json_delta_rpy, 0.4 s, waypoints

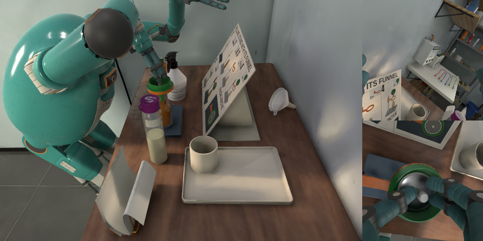R 374 -100 217, 40 -9 -91, 34 -91 24, 12, tips 0 -16 145, 12 13 145, -12 15 147. L 518 64 413, 51 -86 4, -78 -44 45, 126, tips 0 75 145, 12 -74 147, -12 -74 147. Camera 557 -866 613, -13 79 -60, 99 11 -7

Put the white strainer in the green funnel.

{"right": {"position": {"x": 0.0, "y": 0.0, "z": 22.7}, "grip": 0.19, "thumb": {"thumb_x": 0.0, "thumb_y": -7.4, "thumb_z": 1.0}, "index": {"index_x": 0.0, "index_y": 9.0, "index_z": 1.6}, "middle": {"middle_x": 0.0, "middle_y": 7.3, "middle_z": 0.0}}, "left": {"position": {"x": 0.1, "y": 0.1, "z": -0.2}}}
